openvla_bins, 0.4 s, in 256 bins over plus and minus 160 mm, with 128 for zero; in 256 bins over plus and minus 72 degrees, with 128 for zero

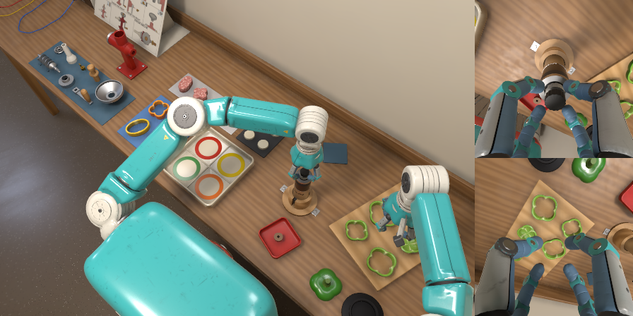R 375 157 953, 6 51 86, -36 -79 50, 40, tips 0 -27 124, 27 0 123, 0 26 124, -27 0 124. L 184 34 1096, 6 51 86, 80 -54 27, 35, tips 0 24 123, 24 0 123, 0 -24 123, -24 0 123. Base. Camera 1166, -6 -51 -86

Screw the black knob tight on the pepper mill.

128 128 128 128 128 128 81 128 128 128 128 128 128 128 128 128 128 128 128 128 128 128 123 85 56 72 128 128 128 128 128 128 128 128 128 128 128 128 128 128 128
